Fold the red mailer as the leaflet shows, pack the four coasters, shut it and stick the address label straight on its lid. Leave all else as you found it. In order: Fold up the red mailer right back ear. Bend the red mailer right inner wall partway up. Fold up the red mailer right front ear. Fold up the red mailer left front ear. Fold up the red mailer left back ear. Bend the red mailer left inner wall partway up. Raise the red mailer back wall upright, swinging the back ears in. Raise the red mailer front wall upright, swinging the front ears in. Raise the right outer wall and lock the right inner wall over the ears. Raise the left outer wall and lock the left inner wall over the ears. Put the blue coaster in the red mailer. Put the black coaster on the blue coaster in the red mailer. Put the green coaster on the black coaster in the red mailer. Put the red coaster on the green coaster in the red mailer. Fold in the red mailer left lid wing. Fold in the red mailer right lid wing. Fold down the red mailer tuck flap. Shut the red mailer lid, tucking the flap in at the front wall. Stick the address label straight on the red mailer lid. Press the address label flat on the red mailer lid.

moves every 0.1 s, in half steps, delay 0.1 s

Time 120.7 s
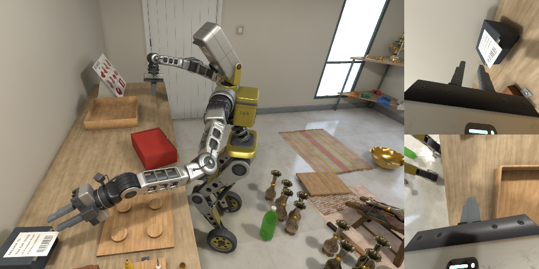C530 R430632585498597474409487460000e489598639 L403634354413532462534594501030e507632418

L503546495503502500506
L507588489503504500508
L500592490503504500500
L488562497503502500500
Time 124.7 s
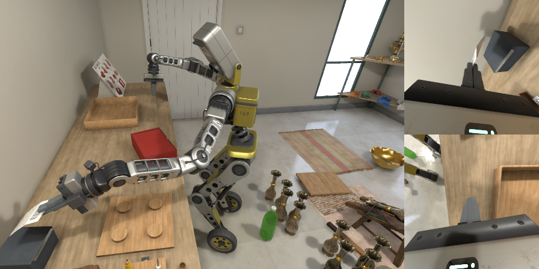C530 R430632585498597474409487460000e489598639 L396624361412535467536593501000e500625418

L478490633498512491500e512522503
L476494634498512488500e504508502
L476492634498512488500
L477492635500512490500
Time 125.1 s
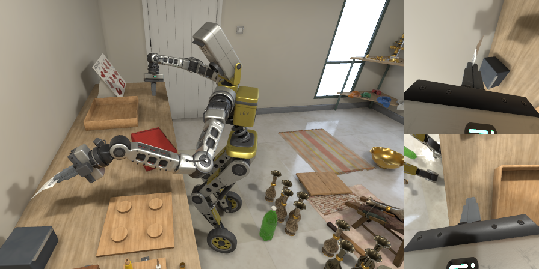C530 R430632585498597474409487460000e489598639 L391622389413541474543590496000e503630419

L479492634498514491500
L480494636497514490500
L482492635498514488500
L486494618500512490500
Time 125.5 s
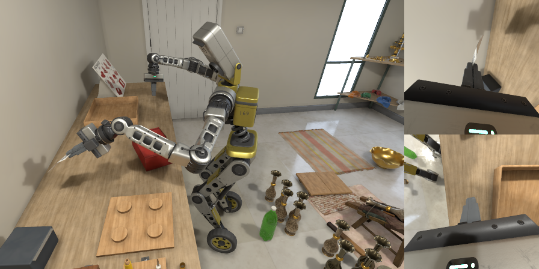C530 R430632585498597474409487460000e489598639 L387620419414547481549587490000e501623418

L491496601499510493500e491348507
L492498603498510491500e477372526
L489500621500512490500
L488496632500512490500
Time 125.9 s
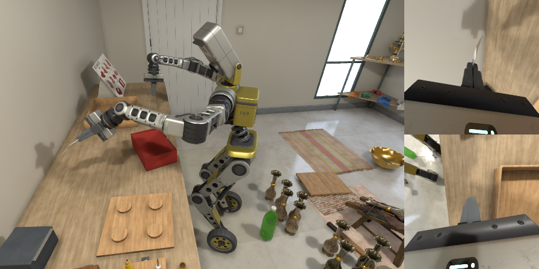C530 R430632585498597474409487460000e489598639 L385619442416552486554583485000e498593419

L491496637500514490500
L494496637500514490500
L494498635497512490500
L496498633497512490500
